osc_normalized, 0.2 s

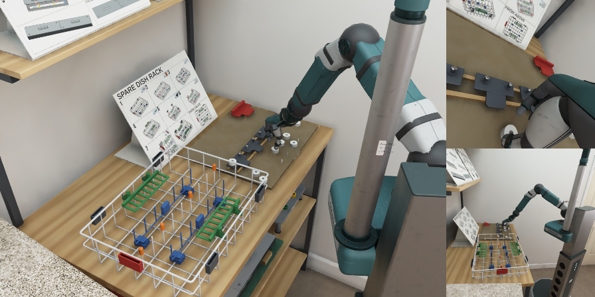R 590 324 58, 0 0 -100, 87 50 0, 21, tips 15 22 124, 15 72 126, 7 43 74. Base. Camera -762 406 998, 81 6 -58, 7 -100 0

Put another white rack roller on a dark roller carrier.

[0.030, -0.066, -0.003, 0.006, 0.004, -0.030, 0.56, 0.000, 0.000, 0.000, 0.000, 0.000, 0.000, 0.000, 0.000, 0.000, 0.000, 0.000, 0.000]
